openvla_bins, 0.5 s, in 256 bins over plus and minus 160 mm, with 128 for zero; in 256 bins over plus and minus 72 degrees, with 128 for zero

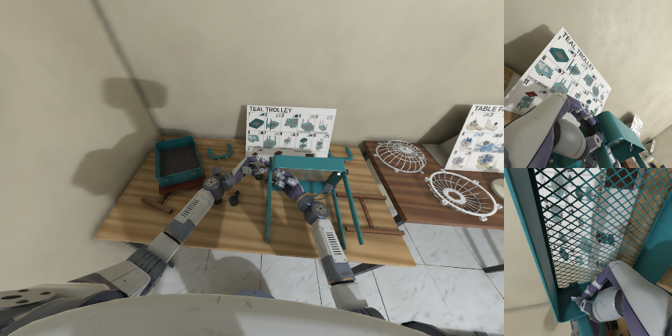R 98 11 693, -82 -57 -10, 12 -34 93, 0, tips 16 39 124, 16 53 126, 7 45 65, -10 42 58, -22 41 53. L 55 -4 688, 100 6 -6, -8 82 -57, 18, tips 24 -31 124, 24 -62 125, 6 -65 125, -10 -43 57, -22 -41 51. Base. Head 5 49. Camera 678, 0 -65 -76

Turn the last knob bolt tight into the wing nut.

128 128 128 128 128 128 0 128 128 128 128 128 128 128 128 128 128 128 128 128 128 128 129 129 127 75 125 132 73 123 129 129 128 126 128 128 129 128 128 130 134 128 129 133 128 128 128 128 128
